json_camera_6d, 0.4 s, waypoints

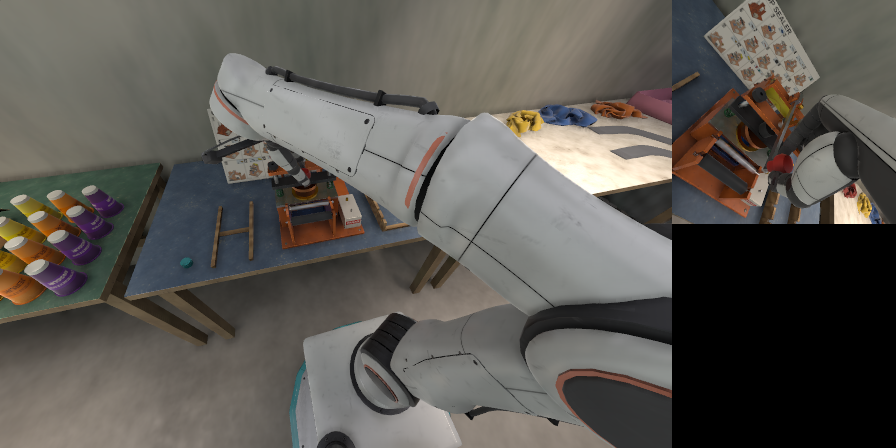R -85 -130 589, 31 52 80, -23 -77 59, 9, tips 22 46 176, 22 89 177, 9 64 88, -15 61 80, -31 59 73. Base. Head -15 50. Camera 658, 0 -64 -77
{"arm": {"position": [-0.085, -0.130, 0.589], "rotation": [-0.921, 0.371, 0.123, -0.231, -0.771, 0.594], "gripper": 0.009, "thumb": [0.022, 0.046, 0.176], "index": [0.022, 0.089, 0.177], "middle": [0.009, 0.064, 0.088], "ring": [-0.015, 0.061, 0.080], "little": [-0.031, 0.059, 0.073]}, "base": [0.000, 0.000, 0.000], "head": [-0.261, 0.874]}

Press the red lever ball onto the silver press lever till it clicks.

{"arm": {"position": [-0.085, -0.127, 0.592], "rotation": [-0.920, 0.371, 0.122, -0.230, -0.768, 0.597], "gripper": 0.000, "thumb": [0.026, 0.073, 0.166], "index": [0.026, 0.063, 0.168], "middle": [0.009, 0.064, 0.089], "ring": [-0.014, 0.061, 0.079], "little": [-0.030, 0.059, 0.073]}, "base": [0.000, 0.000, 0.000], "head": [-0.259, 0.873]}
